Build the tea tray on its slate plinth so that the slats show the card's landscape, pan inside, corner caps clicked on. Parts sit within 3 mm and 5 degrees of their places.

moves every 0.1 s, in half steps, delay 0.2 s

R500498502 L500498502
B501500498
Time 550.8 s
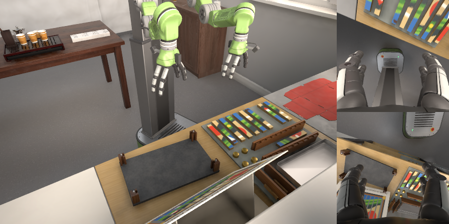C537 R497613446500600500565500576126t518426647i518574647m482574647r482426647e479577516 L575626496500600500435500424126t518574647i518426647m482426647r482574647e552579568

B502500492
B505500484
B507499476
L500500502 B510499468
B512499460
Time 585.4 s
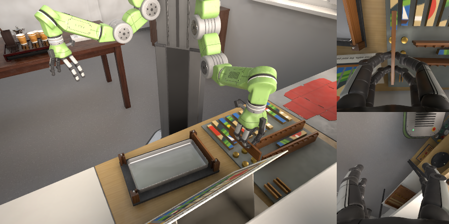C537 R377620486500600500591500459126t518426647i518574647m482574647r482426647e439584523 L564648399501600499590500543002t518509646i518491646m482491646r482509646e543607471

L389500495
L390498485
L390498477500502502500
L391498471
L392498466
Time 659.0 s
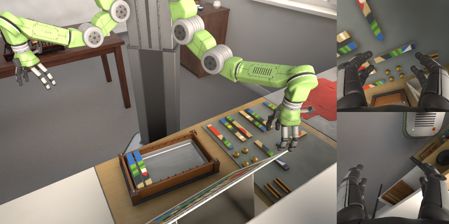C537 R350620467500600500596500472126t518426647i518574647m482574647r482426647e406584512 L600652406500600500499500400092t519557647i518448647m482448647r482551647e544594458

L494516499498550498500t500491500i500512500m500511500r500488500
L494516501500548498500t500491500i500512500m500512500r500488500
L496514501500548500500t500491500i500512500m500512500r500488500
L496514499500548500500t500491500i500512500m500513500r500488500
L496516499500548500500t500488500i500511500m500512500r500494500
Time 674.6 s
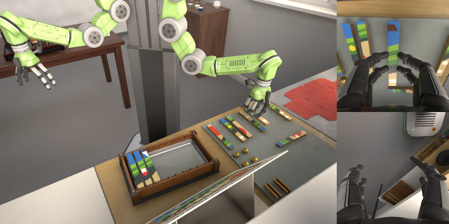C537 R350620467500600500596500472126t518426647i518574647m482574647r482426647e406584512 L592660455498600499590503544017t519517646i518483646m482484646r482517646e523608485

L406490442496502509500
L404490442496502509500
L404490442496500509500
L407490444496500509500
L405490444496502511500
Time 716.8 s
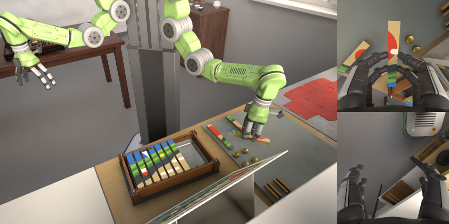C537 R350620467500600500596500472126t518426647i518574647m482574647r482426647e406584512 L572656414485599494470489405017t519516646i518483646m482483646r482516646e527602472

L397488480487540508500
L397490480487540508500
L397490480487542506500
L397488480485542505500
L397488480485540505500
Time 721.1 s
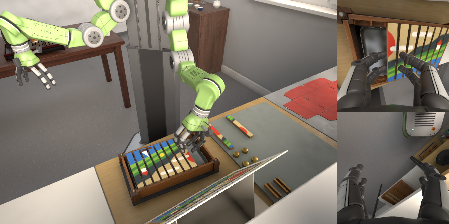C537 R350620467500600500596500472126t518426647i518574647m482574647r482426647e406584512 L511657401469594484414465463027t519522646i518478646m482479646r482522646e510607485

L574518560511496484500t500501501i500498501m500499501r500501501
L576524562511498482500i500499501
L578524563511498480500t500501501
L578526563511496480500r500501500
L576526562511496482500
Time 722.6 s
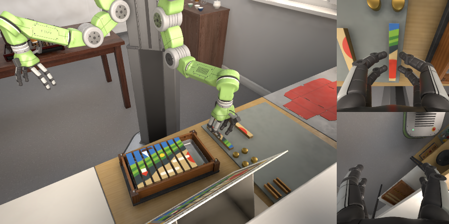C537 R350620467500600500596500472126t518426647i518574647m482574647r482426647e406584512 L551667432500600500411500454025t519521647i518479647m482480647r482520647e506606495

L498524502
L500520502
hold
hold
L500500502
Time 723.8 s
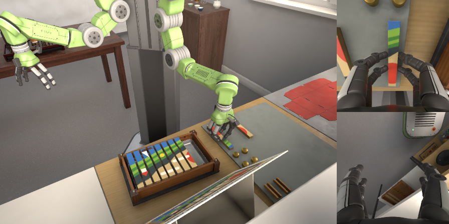C537 R350620467500600500596500472126t518426647i518574647m482574647r482426647e406584512 L550672432500600500411500454020t519518646i518482646m482482646r482518646e506607495

Lt500492497i500511496
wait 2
L500470500r500489496
L500442500
L498428498498492502500
L493432495499478504500
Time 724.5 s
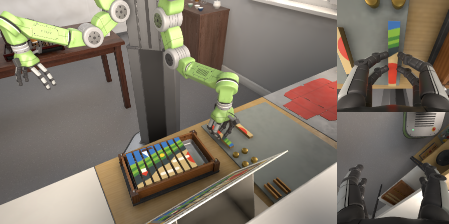C537 R350620467500600500596500472126t518426647i518574647m482574647r482426647e406584512 L550670432500600500411500454017t519517646i518484646m482484646r482517646e506607495

L486450488499458504500
L478470482499438506500
L475484476500430510500
L476492478502428510500
L476496478502428510500
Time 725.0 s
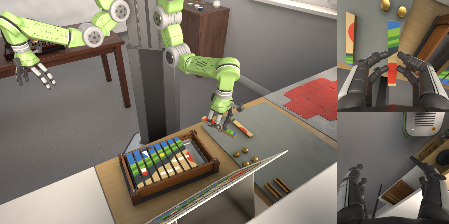C537 R350620467500600500596500472126t518426647i518574647m482574647r482426647e406584512 L546655429497600498433496426017t519517646i518484646m482484646r482517646e506604494

L476496478502430512500
L476494478502430512500
L474494478504428511500
L474494480504428511500
L474494480506428511500
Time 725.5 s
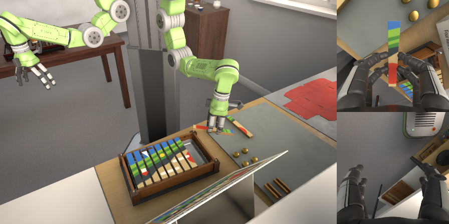C537 R350620467500600500596500472126t518426647i518574647m482574647r482426647e406584512 L539654423489599495494495400017t519517646i518484646m482484646r482517646e509606491

L476494478506430513500
L476496478506430513500
L476496478509430515500
L476494480511430514500
L476494480511430514500
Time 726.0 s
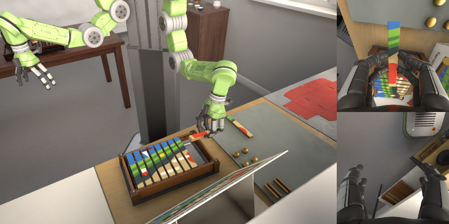C537 R350620467500600500596500472126t518426647i518574647m482574647r482426647e406584512 L532653416482598492557504418017t519517646i518484646m482484646r482517646e510609489

L474494478511430514500
L474494478513430516500
L476494480515430516500
L476494480515430516500
L476496480515432516500
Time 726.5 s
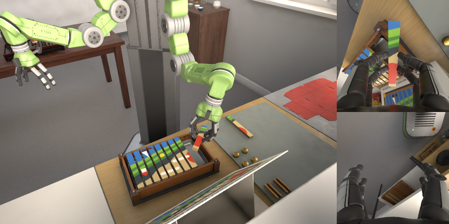C537 R350620467500600500596500472126t518426647i518574647m482574647r482426647e406584512 L525651410475596490593521470017t519517646i518484646m482484646r482517646e511611485

L476502480515436516500
L478510482515442516500
L486522488510458512500
L491528494505474507500
L496518499503488504500
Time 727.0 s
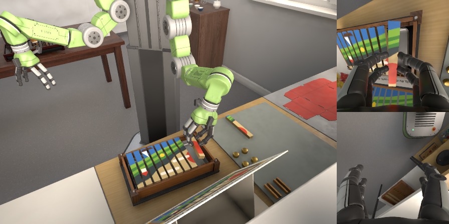C537 R350620467500600500596500472126t518426647i518574647m482574647r482426647e406584512 L519652404469594487590533529017t519517646i518484646m482484646r482517646e512612482

L498506502500496500500
L500500502
hold
L500500502
L500506502
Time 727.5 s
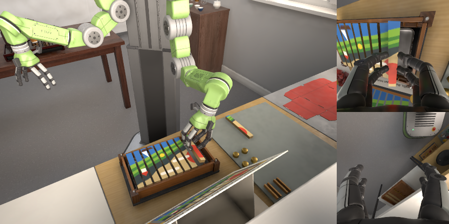C537 R350620467500600500596500472126t518426647i518574647m482574647r482426647e406584512 L518656404469594486586534537017t519517646i518484646m482484646r482517646e512613483

L500512502502500500500
L500514502
L502512502
L502510502
L500510502t500494498i500508497m500508497r500491497
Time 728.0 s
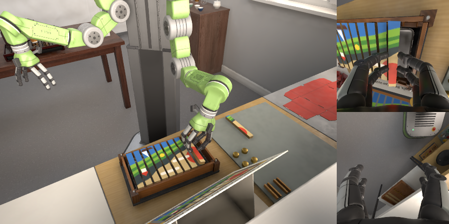C537 R350620467500600500596500472126t518426647i518574647m482574647r482426647e406584512 L518659404469594487587534537017t519517646i518484646m482484646r482517646e512613483

Lt500498499i500503499m500503499r500497499
Lt500501500i500499500m500499500r500501500
Lt500501500i500499500m500499500
Lt500502500i500498500m500498500r500502500
hold
hold
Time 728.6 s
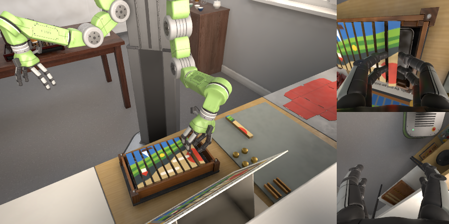C537 R350620467500600500596500472126t518426647i518574647m482574647r482426647e406584512 L518661404469594487587534537020t519518646i518482646m482482646r482518646e511613483

Lt500501500i500498500m500498500r500502500
Lt500501500
Lt500502500i500498500m500498500
Lt500501501i500498501
Lt500501501
Lr500501500
L500496502
L500474502
L507452507t500498500i500502500m500501501r500499501
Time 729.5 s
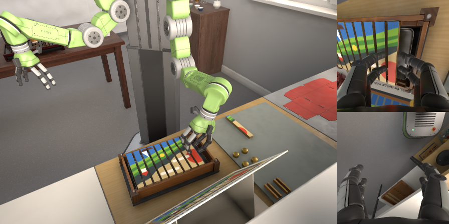C537 R350620467500600500596500472126t518426647i518574647m482574647r482426647e406584512 L518661404469594487587534537028t519522647i518478647m482479646r482521646e511613483

L527456524502500498500t500496499i500505498m500503499r500496499
L550474542505498493500t500499500i500502500m500501501r500499501
L568496553506498489500r500499500
L576510562506498487500
L579516565508498486500
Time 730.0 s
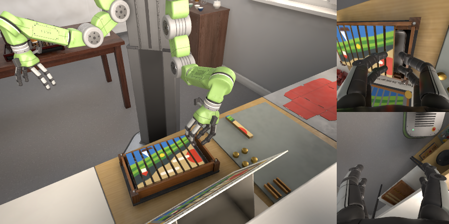C537 R350620467500600500596500472126t518426647i518574647m482574647r482426647e406584512 L522653407470595488587532537023t519519646i518480646m482480646r482520646e512612484

L581518565508498486500
L580518563508498486500
L581518565508496486500
L581516565507496484500m500500499
L581518565507498484500
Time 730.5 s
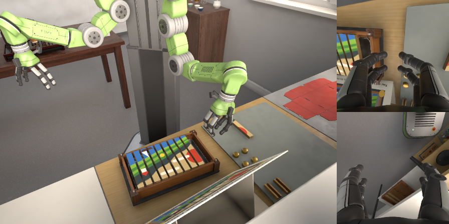C537 R350620467500600500596500472126t518426647i518574647m482574647r482426647e406584512 L544656424482598492589520541024t519520647i518480647m482479647r482520647e510612489

L581518565507498484500
L578518563506498487500
L571518558506498487500
L562520550506498489500
L542526533504498491500
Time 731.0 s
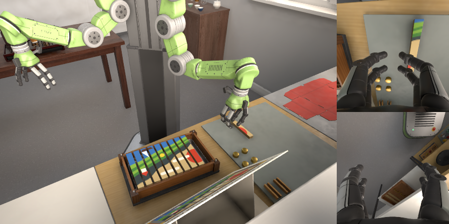C537 R350620467500600500596500472126t518426647i518574647m482574647r482426647e406584512 L566661441494600497589507544024t519520647i518480647m482480646r482520647e510612490

L522528518
L508518509
L503506504
L500500500
hold
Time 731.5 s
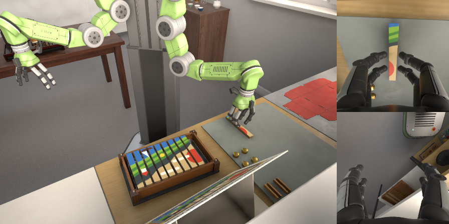C537 R350620467500600500596500472126t518426647i518574647m482574647r482426647e406584512 L576667449499600500589501545024t519520647i518480647m482480646r482520647e511612489

hold
hold
L500512500
L500522500
L500524502
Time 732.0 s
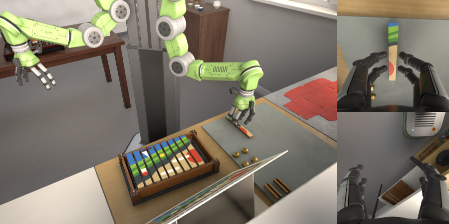C537 R350620467500600500596500472126t518426647i518574647m482574647r482426647e406584512 L576667448500600500589500545024t519520647i518480647m482480646r482520647e511612489

L500518502
L500510502
L500504502
hold
Lt500497500i500503500m500502500r500497500
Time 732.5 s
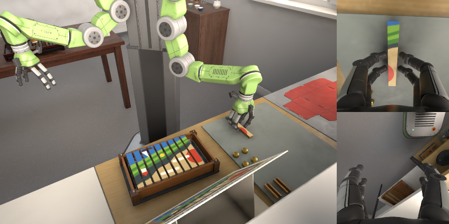C537 R350620467500600500596500472126t518426647i518574647m482574647r482426647e406584512 L576672448500600500589500545024t519520647i518480647m482480646r482520647e511613489

L500498500t500496500i500504500m500504500r500496500
hold
Lt500497499i500506498m500504499r500495499
Lt500493497i500511496m500508497r500491496
Lt500491496i500513495m500511496r500488495
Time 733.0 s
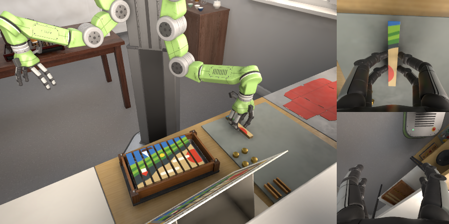C537 R350620467500600500596500472126t518426647i518574647m482574647r482426647e406584512 L576672448500600500589500545020t519518647i518482647m482482647r482518647e511613489

Lm500511496
Li500513495
Lm500512496
hold
hold
L498472500
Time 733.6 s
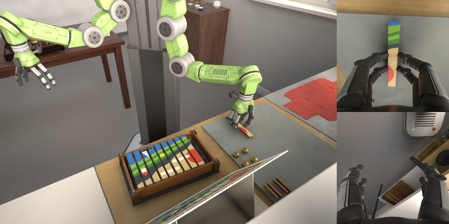C537 R350620467500600500596500472126t518426647i518574647m482574647r482426647e406584512 L576672448500600500589500545017t519516646i518483646m482483646r482516646e511613489

L493446497
L472444481
L450456460499502504500
L431472445497502507500
L422482437497502507500
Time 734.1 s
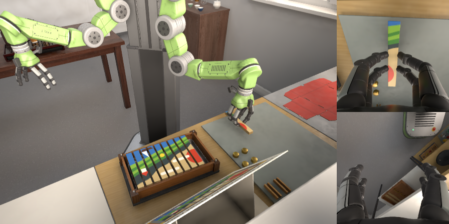C537 R350620467500600500596500472126t518426647i518574647m482574647r482426647e406584512 L572662445500600499589500545017t519516646i518483646m482483646r482516646e511612490

L417486436497504507500
L419486433497504509500
L419486433496504509500
L419484433495504507500
L417484434495504507500
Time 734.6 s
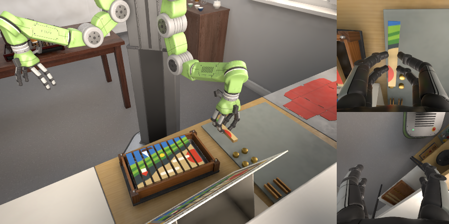C537 R350620467500600500596500472126t518426647i518574647m482574647r482426647e406584512 L551658428494600498590506543017t519516646i518483646m482483646r482516646e509612490

L419486433496502509500
L424488438496502509500
L434490447497502507500
L451502462497502505500
L471512477497502505500
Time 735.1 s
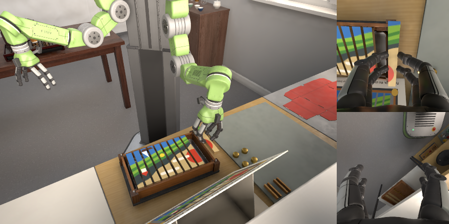C537 R350620467500600500596500472126t518426647i518574647m482574647r482426647e406584512 L529654411489599496591512540017t519516646i518483646m482483646r482516646e511612485

L488512490
hold
hold
hold
L500506502
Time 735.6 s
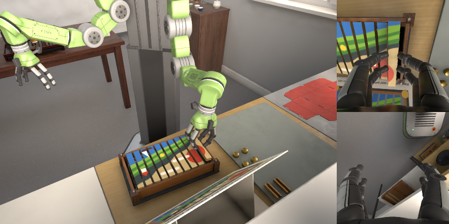C537 R350620467500600500596500472126t518426647i518574647m482574647r482426647e406584512 L523656406487599495591514539017t519516646i518483646m482483646r482516646e511612482

L500514502
L500516502500498500500
L500512502t500494498i500510497m500509497r500492497
L500506502500500500500t500498499i500503499m500503499r500497499
Lt500501500i500499500m500499500r500501500
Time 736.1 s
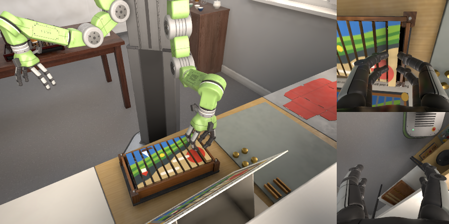C537 R350620467500600500596500472126t518426647i518574647m482574647r482426647e406584512 L524659406487599495591514540017t519516646i518483646m482483646r482516646e511613482

Lt500501500i500499500r500501500
Lt500502500i500498500m500498500r500502500
L500500502t500502500i500498500m500498500r500502500
Lt500502500i500497500m500498500r500502500
Li500497500
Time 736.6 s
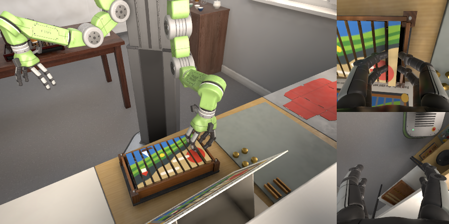C537 R350620467500600500596500472126t518426647i518574647m482574647r482426647e406584512 L524660406487599495591514539021t519519646i518482647m482481646r482519646e511613482

Li500497500
Li500497500m500498500
hold
Li500497501
Li500497501
L500494502
L502472502m500501500
L508452501500506500500t500498500i500502500m500501501r500498500
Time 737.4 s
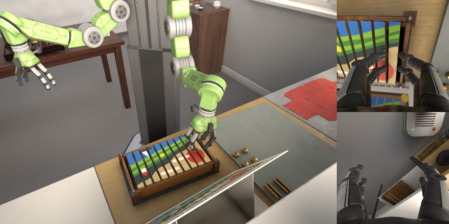C537 R350620467500600500596500472126t518426647i518574647m482574647r482426647e406584512 L524660406487599495591514539026t519521646i518479646m482479646r482520646e511613482

L527460493497526496500t500496500i500505500m500503501r500496500
L549480487497546492500t500496500m500504500
L564502482496560491500t500496500i500505500m500505500r500496500
L569516479496566491500t500498499i500503499m500503499
L572522481496566491500t500495498i500508497m500508497r500492497
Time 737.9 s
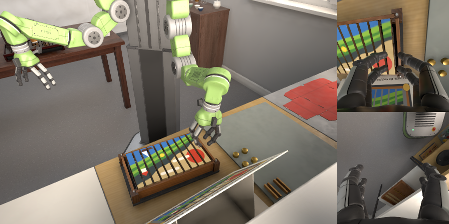C537 R350620467500600500596500472126t518426647i518574647m482574647r482426647e406584512 L529652405488599495597512522020t519517646i518481647m482481647r482517646e513610478

L572520481496566491500t500499500i500501500m500501500r500499500
L572520481496568491500t500497500i500504499m500504499r500496499
L572520481497568492500t500495499i500508498m500507498r500493498
L572522481499568492500t500502501i500499501m500499501r500503501
L570522481498566490500m500496502r500505502
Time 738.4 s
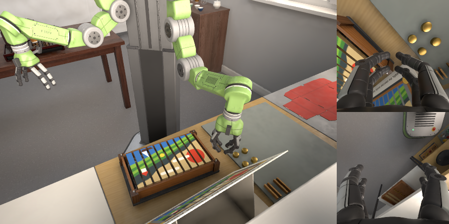C537 R350620467500600500596500472126t518426647i518574647m482574647r482426647e406584512 L548657399494600498592505461011t519513646i518486645m482486645r482512645e519608469

L564522482499560492500
L554522484499552494500
L537526489499536494500
L520528496499520496500
L506518501
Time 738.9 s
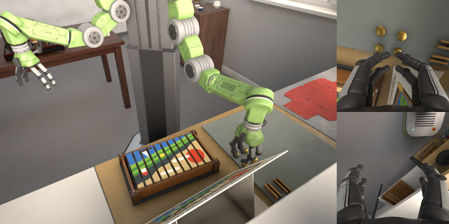C537 R350620467500600500596500472126t518426647i518574647m482574647r482426647e406584512 L566664394498600500557501418013t519515647i518486646m482485646r482515647e527604460

L502504502498502498500
hold
hold
L496510501
L496520501
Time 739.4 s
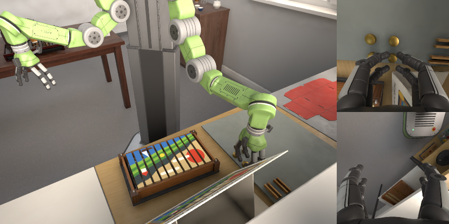C537 R350620467500600500596500472126t518426647i518574647m482574647r482426647e406584512 L569668393500600500549500413013t519515647i518486646m482485647r482515647e529604459

L498522502
L500518502
L498512502
hold
hold
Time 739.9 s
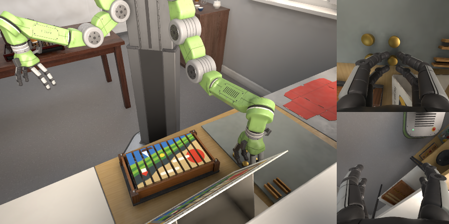C537 R350620467500600500596500472126t518426647i518574647m482574647r482426647e406584512 L568672393500600500549500413013t519515647i518486646m482485647r482515647e528604459

Lt500497500i500502500m500503500r500497500
Lt500495500i500504500m500505500r500495500
Lt500495500
Lt500495500i500505500m500505500r500495500
Lt500495500i500505500m500505500r500495500
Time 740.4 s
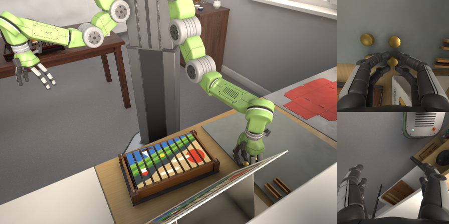C537 R350620467500600500596500472126t518426647i518574647m482574647r482426647e406584512 L568673393500600500549500413007t519511647i518488646m482488647r482512647e528604459

Lt500495500i500505500m500505500r500495500
Lt500496500i500505500m500505500r500495500
Lt500494497i500509496m500509496r500491496
L500500502t500487493i500519490m500519490r500481490
Lt500482490i500526485m500526485r500474485
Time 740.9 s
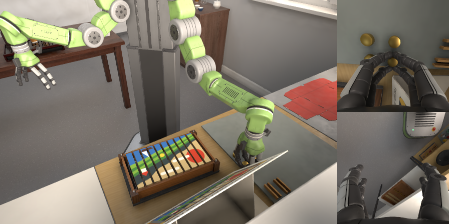C537 R350620467500600500596500472126t518426647i518574647m482574647r482426647e406584512 L568673393500600500549500413000t519506647i518492647m482493647r482507647e528604459

hold
Lm500524486
hold
hold
L500468502
L498438500
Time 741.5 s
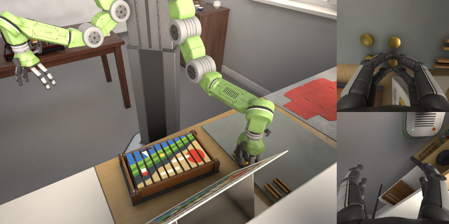C537 R350620467500600500596500472126t518426647i518574647m482574647r482426647e406584512 L568673393500600500549500413000t519504646i518494646m482495646r482505646e528604459

L492424501500502500500
L478428504500506500500
L445450508500514500500
L411474512502524500500
L392488511502530500500
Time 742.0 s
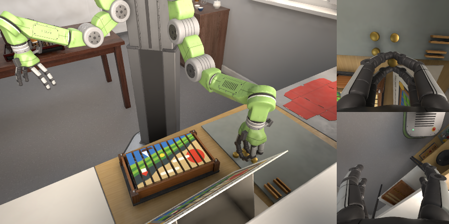C537 R350620467500600500596500472126t518426647i518574647m482574647r482426647e406584512 L567659393500600499547499412000t519504646i518494646m482495646r482505646e527603460

L385494504500530502500
L385496494500532502500
L387496482500532502500
L391496469500532502500
L393496460500532502500
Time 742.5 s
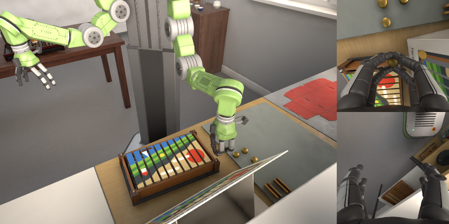C537 R350620467500600500596500472126t518426647i518574647m482574647r482426647e406584512 L542656395501600499527499404000t519504646i518494646m482495646r482505646e516606467

L396496452500530502500
L399496449500530502500
L401494447500530502500
L401494445498530502500
L401494445498530502500
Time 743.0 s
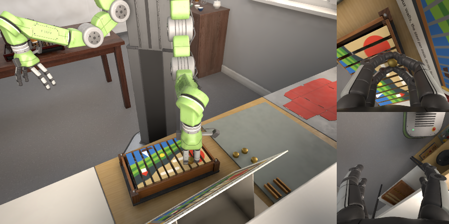C537 R350620467500600500596500472126t518426647i518574647m482574647r482426647e406584512 L511655383501600500495501400000t519504646i518494646m482495646r482505646e509604459

L401494447498532500500
L401494447498532500500
L401494447498530502500
L407494447498528502500
L419496454498524502500
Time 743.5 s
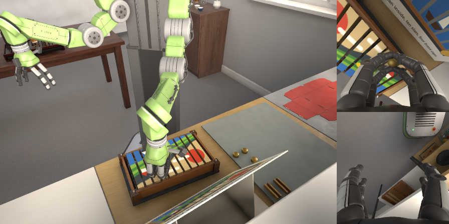C537 R350620467500600500596500472126t518426647i518574647m482574647r482426647e406584512 L485654368501600501467501406000t519504646i518494646m482495646r482505646e499596444

L441506468496518503500
L464514482496512503500
L484512493
hold
hold
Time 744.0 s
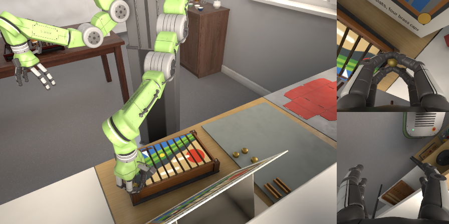C537 R350620467500600500596500472126t518426647i518574647m482574647r482426647e406584512 L466656358500600501449501414000t519504646i518494646m482495646r482505646e489586431

hold
hold
hold
L503504504
L503508504
L501510504
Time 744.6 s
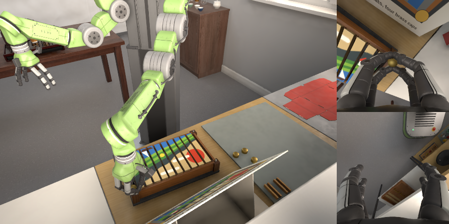C537 R350620467500600500596500472126t518426647i518574647m482574647r482426647e406584512 L465656357500600500449500414000t519504646i518494646m482495646r482505646e489585431

L500508502
L500508502
L502508502
hold
hold
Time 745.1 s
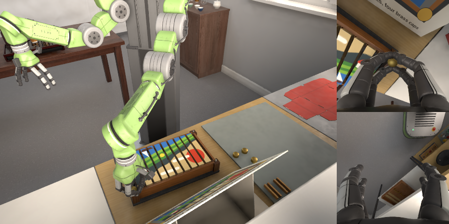C537 R350620467500600500596500472126t518426647i518574647m482574647r482426647e406584512 L465659358500600500449500414000t519504646i518494646m482495646r482505646e489586431

L500498502
hold
Li500524487r500476487
Lt500490494i500517491m500517491r500483491
Lt500501498i500503497m500502497r500497497
Lt500509500i500493500m500492500r500508500
